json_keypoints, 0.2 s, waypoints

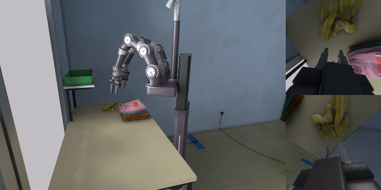R 461 -111 196, 14 5 -99, 99 -1 14, 34. L 456 78 195, 21 -5 -98, -98 0 -21, 34. Base. Camera -220 1437 639, 27 -91 -30, -96 -29 0
{"right": {"points": [445.2, -117.8, 314.7, 434.5, -111.1, 192.3, 488.5, -111.4, 199.6]}, "left": {"points": [431.3, 83.7, 312.5, 430.1, 77.8, 189.7, 482.7, 77.7, 201.0]}, "base": [0.0, 0.0, 0.000]}

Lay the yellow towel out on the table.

{"right": {"points": [445.0, -117.7, 314.7, 434.4, -111.1, 192.3, 488.4, -111.5, 199.7]}, "left": {"points": [431.2, 83.8, 312.6, 429.9, 77.7, 189.8, 482.6, 77.6, 201.1]}, "base": [5.4, 5.7, -0.055]}
